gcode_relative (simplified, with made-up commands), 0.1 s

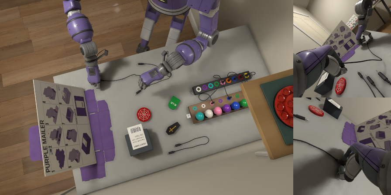R 504 -181 -4, 1 0 -100, 91 42 0, 10, tips 18 29 106, 18 65 107, 7 43 74, -10 40 66. L 460 76 107, 43 -13 -89, -63 66 -40, 0, tips 15 -36 124, 16 -56 125, 6 -45 63, -10 -42 56. Base. Camera 746 213 1181, -22 -9 -97, -40 92 1

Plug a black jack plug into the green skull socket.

T1 G91 G1 X0.0 Y0.0 Z0.0 A0.0 B0.0 C0.0 S3.1
